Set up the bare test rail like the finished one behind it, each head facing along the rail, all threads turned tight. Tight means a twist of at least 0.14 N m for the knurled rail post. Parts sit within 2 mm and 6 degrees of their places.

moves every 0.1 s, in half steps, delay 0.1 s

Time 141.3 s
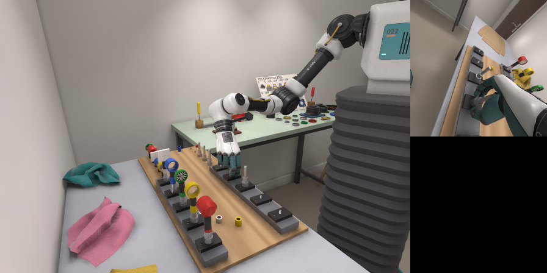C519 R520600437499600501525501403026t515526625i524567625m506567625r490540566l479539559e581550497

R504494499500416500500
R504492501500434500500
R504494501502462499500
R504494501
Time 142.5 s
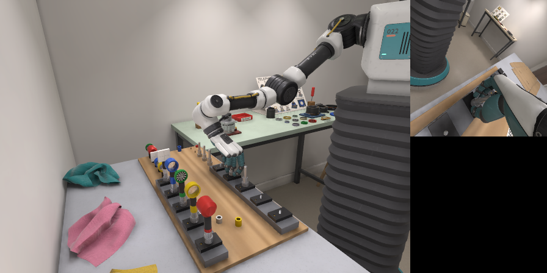C519 R520599437500600500578500437019t515530625i524564625m506563625r490540566l479539559e571536477

R504496501500510500500i500495500m501500500
R503496501500522500500t501506499i500499499m500499499
R501496502501538502500t501512498i499498499m500497498r500500498l500500498
R501498502501562502500t502515496i499496498m499494497r500500497
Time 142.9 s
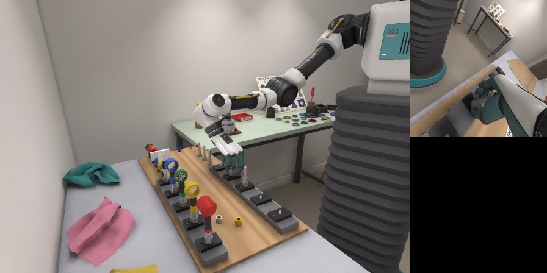C519 R520599437500600500574500432017t515528624i524560626m507561626r490540566l479539559e572539480

R503496501500584500500t502511498l501500497
R504496501500598500500i499494498r500500497
R504496499500604500500t502511497m500493498r500500497l501500498
R504496499498608501500t502513496i498493497m500493497l500500498
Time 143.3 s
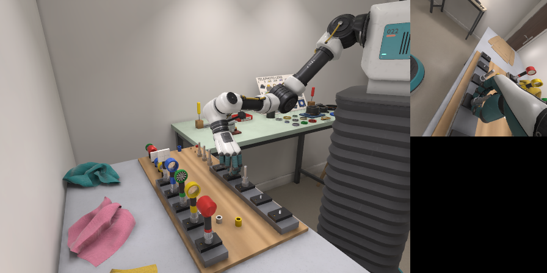C519 R520599437500600501528501404014t515532624i524561625m506561625r490540563l479539557e580549496

R504496499498610501500i498493498m500492497r500500497l500500498
R504498499498610501500t502514496l500500498
R502498499501614502500i499492498r500501497l500501498
R502498499501614502500l500501498
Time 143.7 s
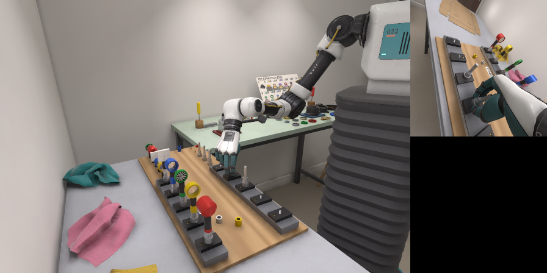C519 R520599437501600500456500410014t514532624i523561625m506561625r490540560l479539554e593559505

R502498499503614501500
R502498499502616499500t503513496r499501498l500501498
R502498499502614499500
R502498499503614501500
